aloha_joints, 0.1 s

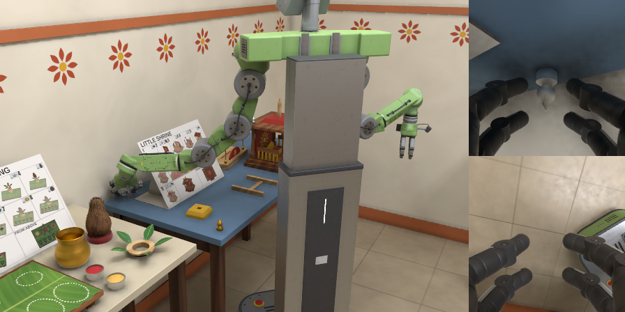R joints 75 -28 85 53 123 143 -98, 182 -563 160, 0 0 -100, -84 54 0, 30, tips 19 -23 147, 18 23 147, -18 23 146, -18 -23 146. L joints 69 15 21 49 65 -79 -140, 425 663 32, 70 9 -71, -13 99 0, 33, tips 19 24 147, 18 -25 146, -18 -25 146, -18 25 147. Torso joints 681. Base. Camera -1577 727 895, 90 -26 -34, -27 -96 0
[1.207, 0.263, 0.370, 0.861, 1.136, -1.386, -2.440, 0.27, 0.019, 0.024, 0.147, 0.018, -0.025, 0.146, -0.018, -0.025, 0.146, -0.018, 0.025, 0.147, 1.301, -0.489, 1.489, 0.930, 2.155, 2.503, -1.713, 0.24, 0.019, -0.023, 0.147, 0.018, 0.023, 0.147, -0.018, 0.023, 0.146, -0.018, -0.023, 0.146, 0.681, 0.000, 0.000, 0.000]

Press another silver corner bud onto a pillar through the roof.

[1.207, 0.260, 0.371, 0.864, 1.134, -1.384, -2.439, 0.26, 0.019, 0.025, 0.147, 0.018, -0.025, 0.146, -0.018, -0.025, 0.146, -0.018, 0.025, 0.147, 1.301, -0.490, 1.489, 0.930, 2.154, 2.503, -1.713, 0.24, 0.019, -0.023, 0.147, 0.018, 0.023, 0.147, -0.018, 0.023, 0.146, -0.018, -0.023, 0.146, 0.681, 0.000, 0.000, 0.000]
